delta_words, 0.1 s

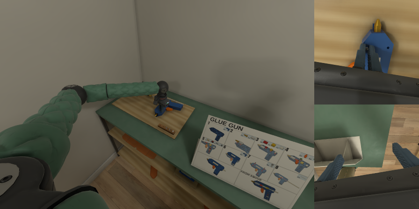R 722 312 273, 0 100 0, 94 0 -34, 110. L 30 624 663, -1 100 0, -71 0 71, 8. Base. Head 20 40. Camera 1480, 0 65 76, 100 0 0

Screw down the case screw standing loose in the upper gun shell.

R right 0 L up 1 ccw 15 open 15
